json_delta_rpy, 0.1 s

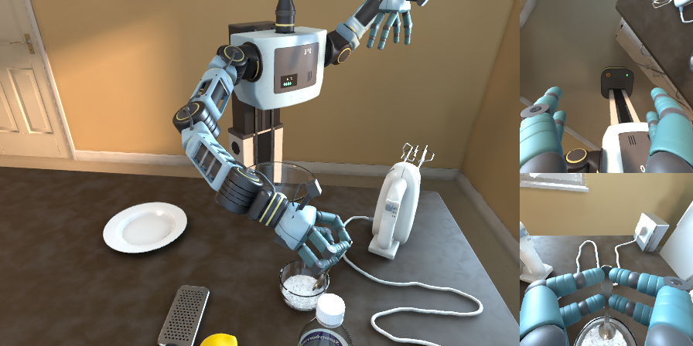R 693 -416 120, 77 49 -41, 58 -81 10, 4, tips 19 -10 109, 19 11 109, -19 10 109, -19 -9 109. L 348 145 378, 0 0 -100, 0 -100 0, 112, tips 19 66 131, 19 -66 131, -19 -66 131, -19 66 131. Camera 960 -817 541, -69 54 -49, 62 79 0

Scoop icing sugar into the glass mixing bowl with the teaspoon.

{"right": {"position": {"x": 0.8, "y": 1.1, "z": -4.6}, "rotation": {"roll": -0.9, "pitch": 0.7, "yaw": 0.0}, "grip": 0.00}}
